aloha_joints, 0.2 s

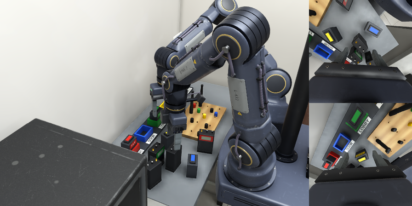R joints -7 47 39 98 -47 68 -65, 416 15 127, 0 0 -100, -73 -68 0, 74. L joints -21 12 -4 129 -25 48 75, 319 157 128, 0 0 -100, -64 77 0, 74. Torso joints 540. Base. Camera 17 915 763, 38 -77 -52, -89 -45 1
[-0.372, 0.209, -0.076, 2.244, -0.436, 0.837, 1.306, 0.67, -0.122, 0.815, 0.688, 1.703, -0.828, 1.185, -1.137, 0.67, 0.540, 0.000, 0.000, 0.000]

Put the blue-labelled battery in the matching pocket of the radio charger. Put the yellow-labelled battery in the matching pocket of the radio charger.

[-0.391, 0.151, -0.041, 2.341, -0.451, 0.828, 1.213, 0.67, -0.133, 0.846, 0.740, 1.727, -0.865, 1.196, -1.216, 0.67, 0.539, 0.000, 0.000, 0.000]
